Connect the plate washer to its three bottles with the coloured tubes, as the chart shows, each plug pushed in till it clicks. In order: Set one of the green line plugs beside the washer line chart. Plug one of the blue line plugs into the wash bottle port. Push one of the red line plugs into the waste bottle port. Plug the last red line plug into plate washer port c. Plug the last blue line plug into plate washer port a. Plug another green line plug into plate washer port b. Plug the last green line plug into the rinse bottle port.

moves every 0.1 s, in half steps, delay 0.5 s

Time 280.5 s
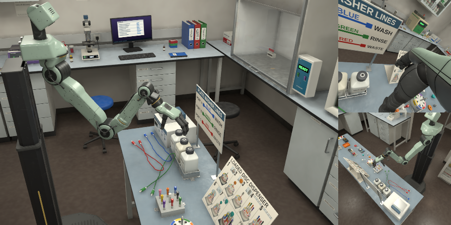C528 R506716610510599505593492465115t519487648i527625649m505626650r484626645e414726625

hold
Rm500498500
Ri497500500m500477498r500488501
Ri495500500m501448482r500451492
Ri493500499m502437455r502431465
Rm502456451r503443438
Rm502482466r504475447
Rm501496487r501495472
Rm500498492
Rm500500494
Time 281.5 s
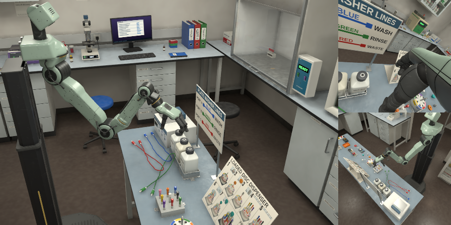C528 R506716610510599505593492465097t519487648i523624649m506583638r483589642e414726625

R500494500m500500496
R500480500e500482500
R500464500e500464500
R500454500e500456500
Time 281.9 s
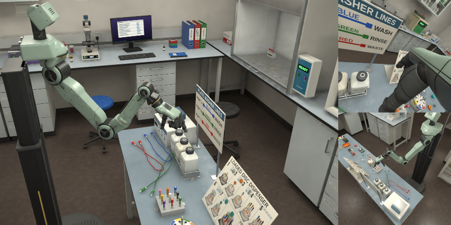C528 R506716610510599505593492465081t520487647i520621650m508553595r487548581e414726625

R498456500e500458500
R500462500e498462500
R500478500e496474502
hold
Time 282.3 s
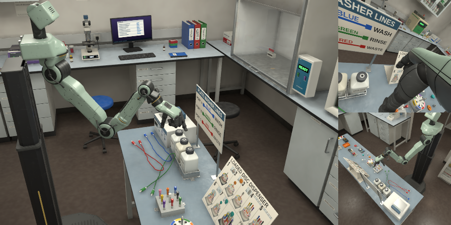C528 R506713610510599505593492465081t520487647i520621650m508553590r487548580e415724625

hold
hold
hold
hold
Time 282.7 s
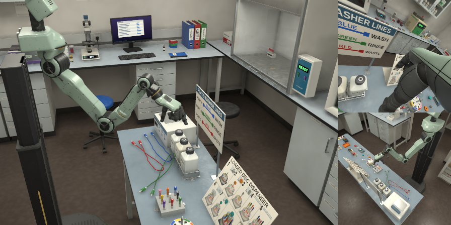C528 R506704610510599505593492465081t520487647i520621650m508553590r487548580e415715625

B504500500
B515500500
B529500500
B538500500
B539500501
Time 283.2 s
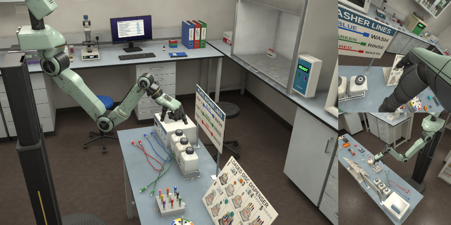C528 R506704610510599505593492465081t520487647i520621650m508553590r487548580e414714625

R506504502 B532500501
B519500500
hold
hold
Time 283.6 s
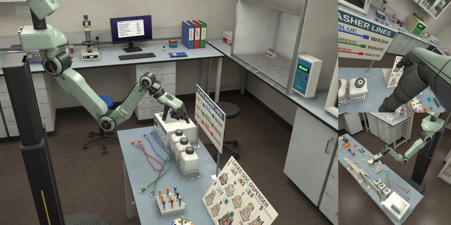C528 R510703612511599505593491465081t520487647i520621650m508553590r487548580e420714627

hold
hold
hold
hold
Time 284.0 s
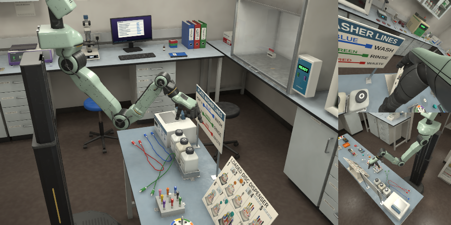C528 R526705617509599505593493465081t520487647i520621650m508553590r487548580e433714632

hold
hold
hold
hold
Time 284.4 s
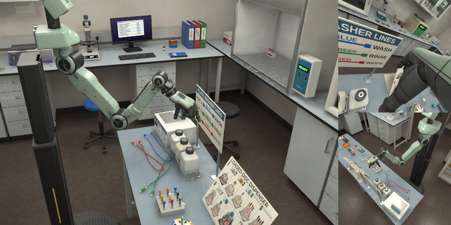C528 R524703616510599505593492465081t520487647i520621650m508553590r487548580e433714631

R494520498491490507500t500503501i500497500
R483540491485478515500t500507501i500494500
R471554486478470520500t500509501i500492500
R467562482474462522500t500510500i500493499
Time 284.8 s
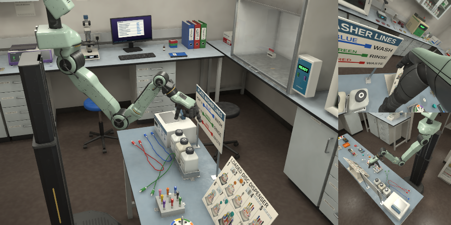C528 R525704616510599505593492465081t520487647i520621650m508553590r487548580e433714631

R465570479474456526500t500510500i500493499
R465574479476454528500t500510500i500492500
R467572480478452528500t500510500i500491495
R467572480480450531500t500510496i500490490
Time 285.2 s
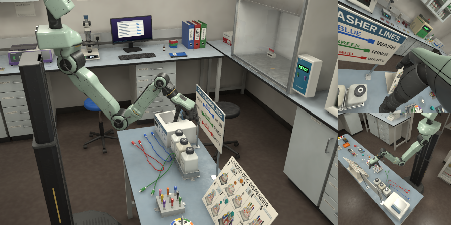C528 R524707616506600501595494470077t520489648i520617651m508553590r487548580e432715631

R468570478482448531500t500511489i501490485
R468568478484448529500t501510484i502491486
R470568478486446529500t502508484i502491491
R472568478490444529500t502508490i502491496
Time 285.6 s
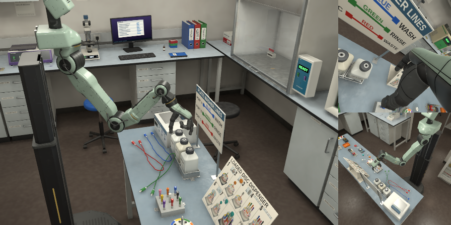C528 R515723610489597479599512504056t520504649i520606650m508553590r487548580e428718631

R473568480494444530500t501509496i501491499
R473568482498444530500t500510499i501490500
R473566484500444528500i500495500
R473564484504444526500t500505500i501495500
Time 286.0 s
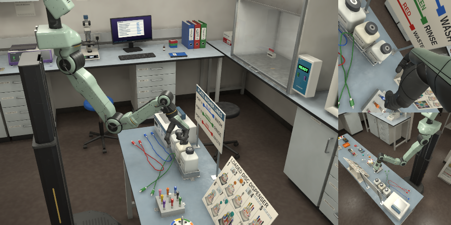C528 R508737605480590462588534534036t520517641i521592636m508553590r487548580e425720630

R471564486508444527500t500506500
R471564488510444527500t500497499i500498499r500500499
R471564492514444527500t501503498i501492497m500500497r500501497
R470564494516444525500t500500501i500499500m500500501r500501500
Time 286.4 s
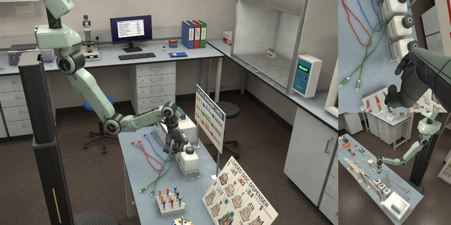C528 R501752600480582447557554562020t522528629i523580630m508553590r487548580e424720629

R468562498520446526500t500503501m500500501r500500501
R466558499524448524500t499503501
R464554503528448522500t500504498i500496499m500500498r500500499
R459554507530452522500t500501500i500501501m500500501r499500500
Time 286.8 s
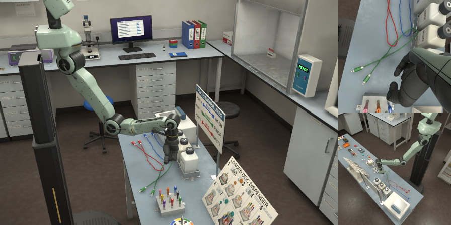C528 R495768596488581443507558581009t522535628i524574630m508553589r487548580e424720628

R457548509530458522500t500501500m500500501r500500501
R455540507529466520500t500500501m500500501r500500501
R458532503519482517500i500501500
R462524499509494515500
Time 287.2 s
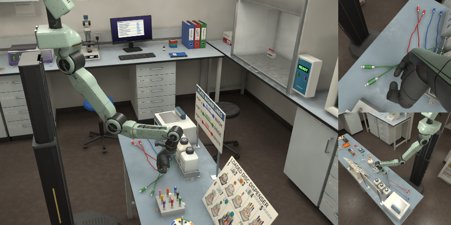C528 R488782596494588453462542583006t522537629i524573630m508552590r487549580e427718626

R478512498503498508500
R492504499
hold
hold
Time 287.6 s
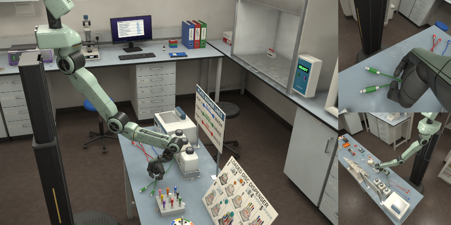C528 R480792598492595469434518573005t522539629i524573631m508552590r486549580e430715624

R492512497
R482524495500498502500
R480530493500496502500
R485528491500496500500
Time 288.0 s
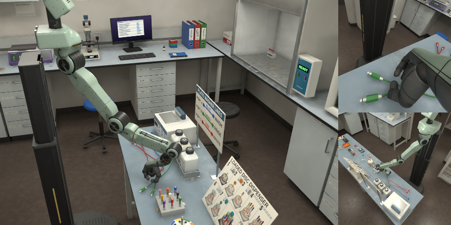C528 R473797598486596475429507570005t522539629i524574631m508552590r487549580e430714622

R487524487
R487516483
R489510481
R491506485
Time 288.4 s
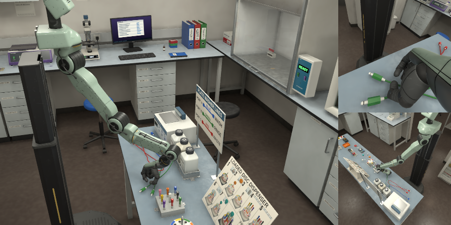C528 R470800597485596475428507569005t522539629i524574631m508552590r487549580e430714622

R495502492
hold
hold
hold
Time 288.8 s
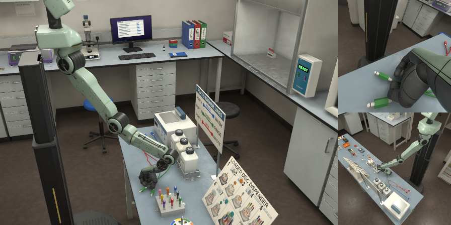C528 R468805595485596475427507568005t522539629i524574631m508552590r487549580e429714621

Ri500499500
Rt500504500i500496500
R500502500t500505500i500495500
Ri500495500
